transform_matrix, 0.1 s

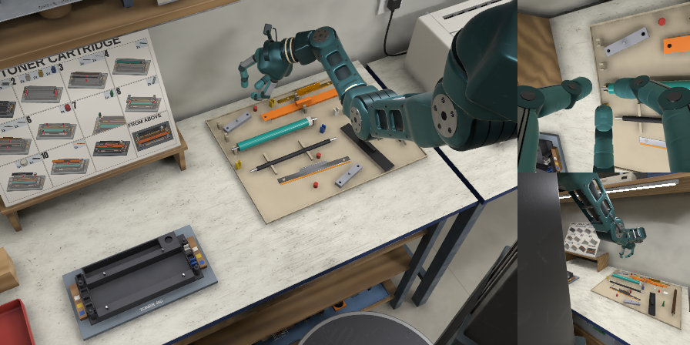R 625 -224 191, 40 18 -90, -83 -33 -44, 24, tips 0 -22 153, 17 10 152, -17 10 153. Base. Camera 11 634 1252, 34 -49 -80, -81 -59 3
matrix: 0.377 -0.835 0.401 0.625 -0.926 -0.330 0.182 -0.224 -0.020 -0.440 -0.898 0.191; gripper: 0.024; thumb: 0.000 -0.022 0.153; index: 0.017 0.010 0.152; middle: -0.017 0.010 0.153
base: 0.000 0.000 0.000

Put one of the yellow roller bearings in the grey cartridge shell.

matrix: 0.143 -0.853 0.502 0.644 -0.990 -0.117 0.082 -0.278 -0.011 -0.508 -0.861 0.207; thumb: 0.000 -0.021 0.152; index: 0.018 0.010 0.152
